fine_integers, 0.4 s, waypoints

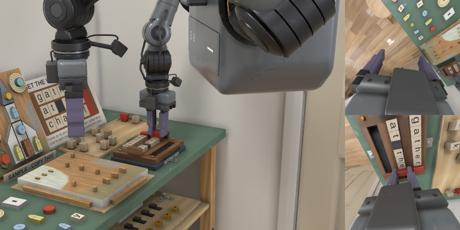R 82 -547 59, 0 0 -100, 78 -63 0, 27. L 317 -46 268, 0 0 -100, 0 -100 0, 94. Base. Camera 319 927 587, -18 -94 -31, -98 19 0
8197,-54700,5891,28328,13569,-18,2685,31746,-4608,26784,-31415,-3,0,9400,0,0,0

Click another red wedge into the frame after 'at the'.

8214,-54698,4911,28324,13585,-47,36,31748,-4607,26785,-31415,-3,0,9400,30,0,3
